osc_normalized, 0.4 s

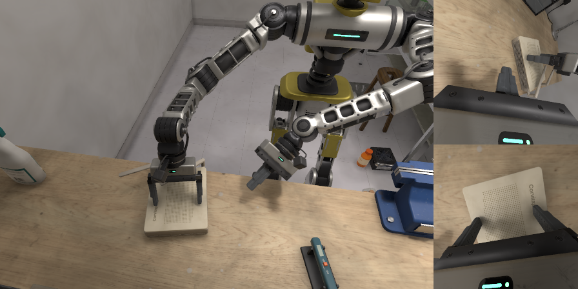R 589 -422 35, 35 7 -93, 21 -98 0, 109. L 520 -226 51, 56 -58 -58, -24 -79 56, 0. Camera 936 -241 675, -66 -13 -74, -17 98 -2

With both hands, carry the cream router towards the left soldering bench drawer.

[-0.060, 0.320, 0.000, 0.000, 0.000, 0.000, -1.00, 0.051, -0.047, -0.159, 0.000, 0.000, 0.000, 1.00]
